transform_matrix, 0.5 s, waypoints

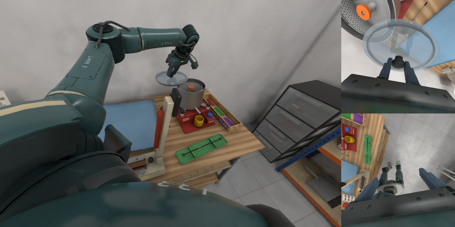R 370 -193 1387, 0 0 -100, 0 -100 0, 110. L 571 437 1157, 8 49 -87, -98 18 0, 32. Base. Head 39 43. Camera 94 53 1420, 57 47 -68, 63 -77 0
right matrix: 1.000 0.001 0.000 0.370 0.001 -1.000 0.000 -0.193 0.000 0.000 -1.000 1.387; gripper: 0.110
left matrix: -0.156 -0.984 0.085 0.571 -0.851 0.177 0.494 0.437 -0.502 0.005 -0.865 1.157; gripper: 0.032
base: 0.000 0.000 0.000
head: 0.687 0.747

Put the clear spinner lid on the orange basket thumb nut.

left matrix: -0.653 -0.660 0.373 0.660 -0.571 0.751 0.331 0.378 -0.499 0.004 -0.867 1.160; gripper: 0.000
head: 0.688 0.747
